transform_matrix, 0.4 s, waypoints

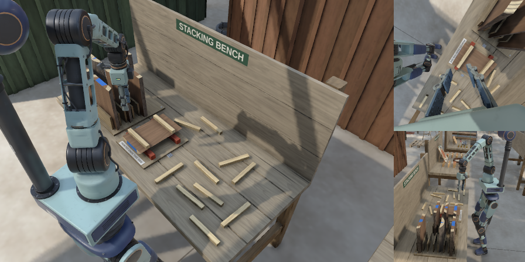R 396 219 315, 1 0 -100, 83 56 1, 44. Base. Camera -313 -608 1144, 61 39 -69, 55 -83 1
matrix: -0.563 0.827 0.007 0.396 0.827 0.563 0.005 0.219 0.000 0.009 -1.000 0.315; gripper: 0.044
base: 0.000 0.000 0.000

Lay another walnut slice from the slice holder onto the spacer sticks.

matrix: -0.563 0.827 0.008 0.395 0.827 0.563 0.004 0.220 -0.001 0.009 -1.000 0.315
base: -0.012 0.039 -0.052
